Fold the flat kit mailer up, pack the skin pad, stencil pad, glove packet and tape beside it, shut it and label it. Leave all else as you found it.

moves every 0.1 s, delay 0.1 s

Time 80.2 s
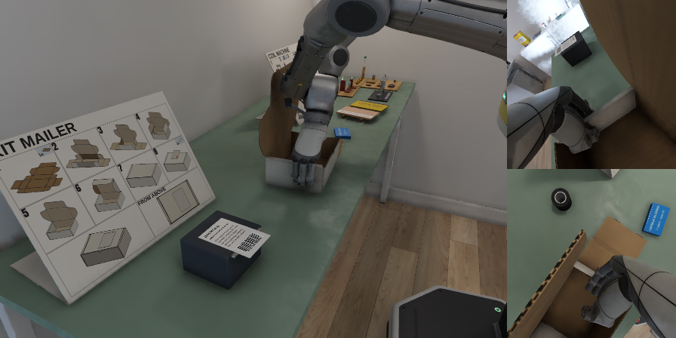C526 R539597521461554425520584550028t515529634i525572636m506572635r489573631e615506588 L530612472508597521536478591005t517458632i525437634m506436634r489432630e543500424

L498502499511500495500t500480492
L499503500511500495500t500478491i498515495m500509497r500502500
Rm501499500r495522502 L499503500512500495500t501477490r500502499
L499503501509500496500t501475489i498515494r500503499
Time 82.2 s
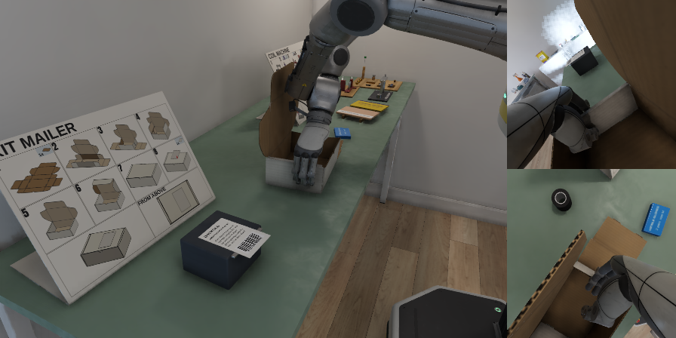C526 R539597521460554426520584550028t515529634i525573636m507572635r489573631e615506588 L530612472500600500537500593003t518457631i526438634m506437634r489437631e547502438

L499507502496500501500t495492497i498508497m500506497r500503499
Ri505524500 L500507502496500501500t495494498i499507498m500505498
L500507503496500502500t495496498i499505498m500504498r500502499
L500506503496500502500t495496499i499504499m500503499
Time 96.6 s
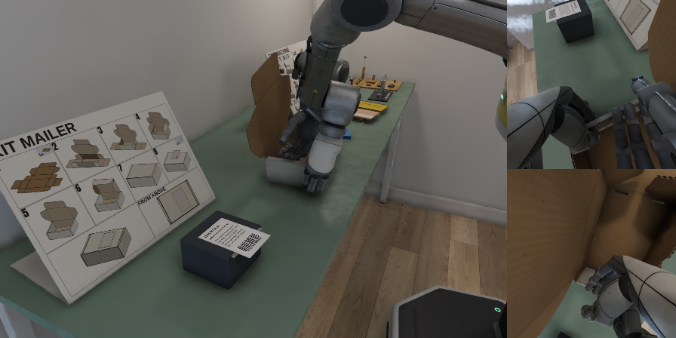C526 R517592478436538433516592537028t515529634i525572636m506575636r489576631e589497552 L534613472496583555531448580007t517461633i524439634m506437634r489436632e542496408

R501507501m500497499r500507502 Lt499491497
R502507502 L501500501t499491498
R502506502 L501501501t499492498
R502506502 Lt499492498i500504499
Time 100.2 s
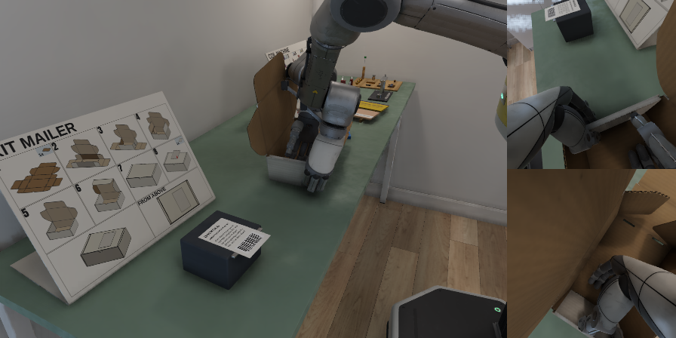C526 R522606490457564436523576561066t512509634i525593636m507590635r489594631e588505555 L535613473497583555531448580007t516463634i524440634m506438634r489436632e542496408

Rt498489500i500511500m500520500r500511500 Lt500488497
Rt498489499i500510500m500524498r500509499 Lt500488497
R502501501500500500500m499524497r500510499 Lt500488497
R502503502i500508499m499521496r500510499 Lt500487497
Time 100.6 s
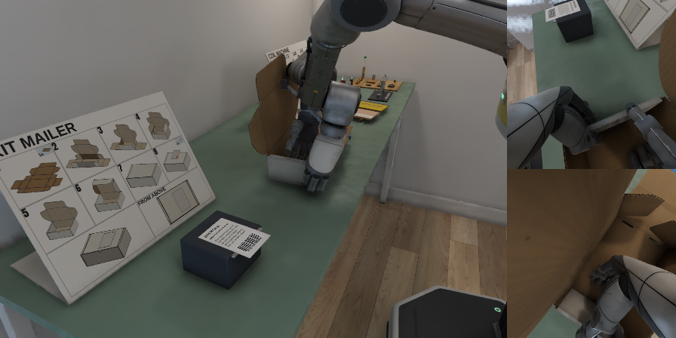C526 R522605490457564436523576561090t510496634i525603636m507601636r488603632e588505555 L535613473496584555532449580009t516464634i524440634m506438634r489436632e542496409

Rt500499500i500507498m499520496r500509499 Lt500487497
R504505504502503499500i500507498m499519496r500509499 Lt500487496
R506506504505507498500i500507498m499519497 Lt501487496
R507508504508507496500r500509498 Lt501487496
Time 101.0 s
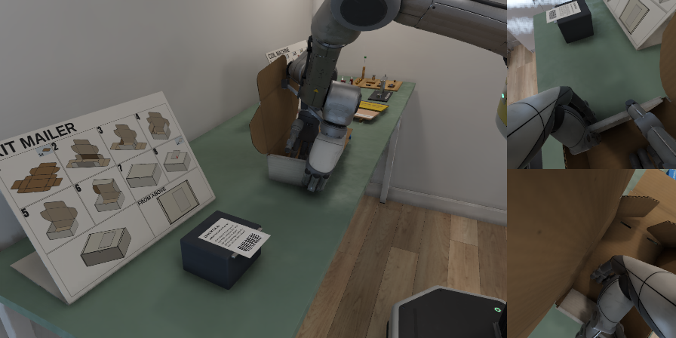C526 R522605490455565438525575561099t509493633i525608636m506608635r489608632e587505554 L535613473496584554532450581010t516465634i524440634m507438634r489436632e542496410

R506509503509504496500i500506498m499518497r500509498 Lt501486496
R505509504507501496500r500510498 Lt501486497
R505508505 Lt501486497
R505507507i501506498m500518496 L500501498t501486497
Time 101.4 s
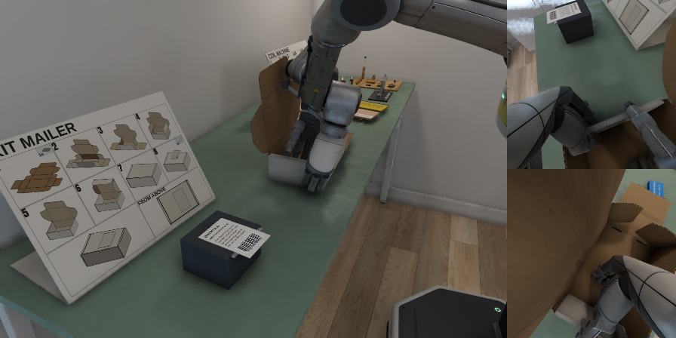C526 R523606491456572447531568566100t509493634i525609636m506609635r489608632e585501548 L535613473496584553532451581011t516466634i524440634m507437634r489436632e542496411

R505507508500500500500r499512497 L500501499t501485496r500501500
R505506507
R505506507500500501500m500518497 L500501499
Rr499512497
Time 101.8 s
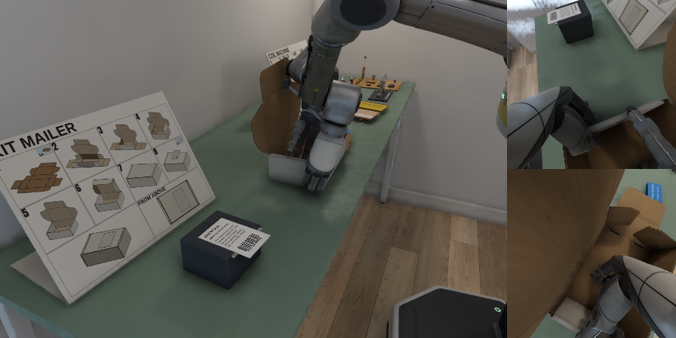C526 R524606493456572447532568566101t509493634i525610635m506610635r489608632e586501549 L535613474495585553532451581011t516466634i524440634m507436634r489435632e542496411

R503506504r498513496
Ri500504499
hold
Rt500501500i499501500m500512499r499508498 Lt502485496
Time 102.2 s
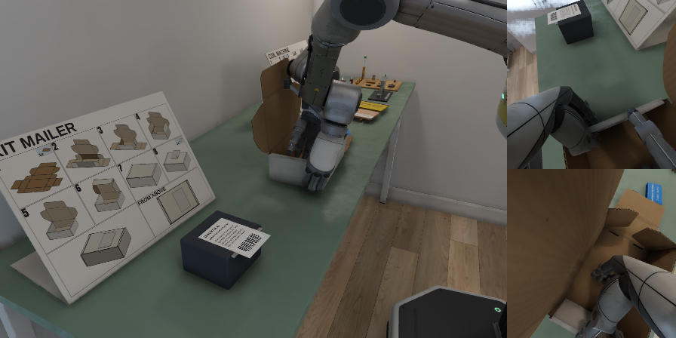C526 R525606493455572447531568566102t509493634i525612635m506610635r489610631e586501550 L535613474495585552532452581012t516466634i524440634m507436635r489434632e542496412

R501505501498500501500t501505500i499494500m500498500r500497500 Lt503480495i499503499m500506498
R500503498495500503500i500493500m500495500r500495500 Lt503479494i499504499
R499501495492500504500t501505500i500491500m500495500r500494500 L500501499502500499500t503479494
R498500492491500505500t501505500m500495501r500494500 L500500500500501501500t502482494m499507497r500504499
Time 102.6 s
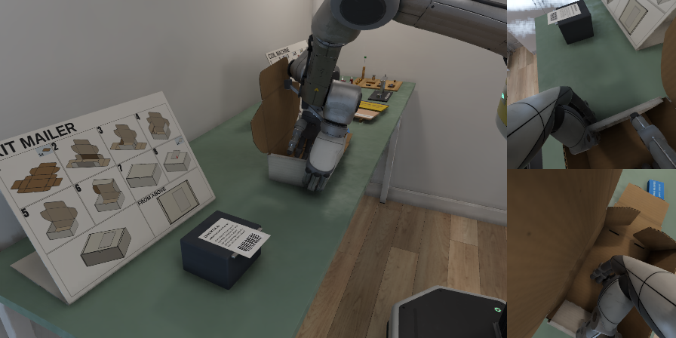C526 R525606494454570445531571564091t510498634i525605635m506604635r489605631e587501551 L535613474495585553532451581008t517462633i524439634m507435635r489434633e542496411

R498499492491500505500t501506500i500494500m500494500r500494500 L501500501497502502500
R499497493492500505500t501506500i500494500m500494500r500494500 L501500502496503502500e502499513
R499496494492500505500t501506500i500494500m500495500r500494500 L502499502495503502500
R499496494492500504500t501506500i500494500m500495500r500494500 L502499502495503503500t502484495i500506498
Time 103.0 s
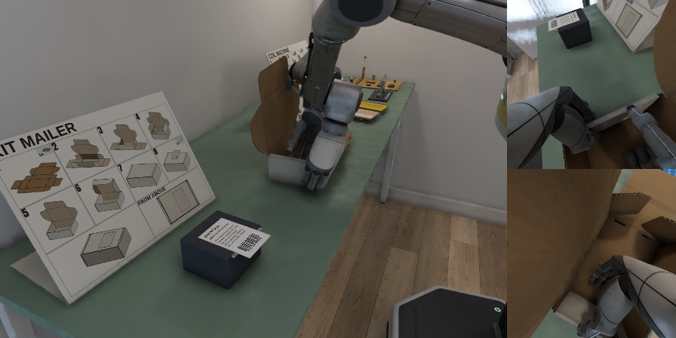C526 R523605490450560437526579555076t511505634i525597635m506597635r488597631e588504556 L535613474495588548536457583007t517461633i524439635m506437634r489435632e543495415

R499496494492500504500t501507500i500492500m500493500r500492500 L502499503494502503500
R499496494492500504500 L502499502494502503500
R500497495494500503500t501505500i500494500m500495500r500495500 L501499502496502502500
Rt501504500i500495500m500495500r500496500 L501499500498501501500
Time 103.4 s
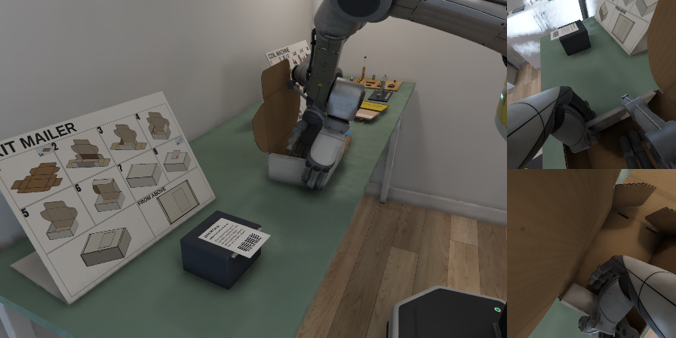C526 R522604488447550431522586546061t512512634i525588635m506589635r489589631e590507560 L535613474492591540541466585006t517460633i525439635m506437634r489436632e544494422

Rt501504500i500497500 Lt502485494i498507497m500506497
Rt500504500i500498500m500499500 Lt502485494
Rt500499500i500500501 Lt502485494
R501500500t500501500i500499500m500499500 Lt502485494
Rt500500501i500500499 Lt502485495
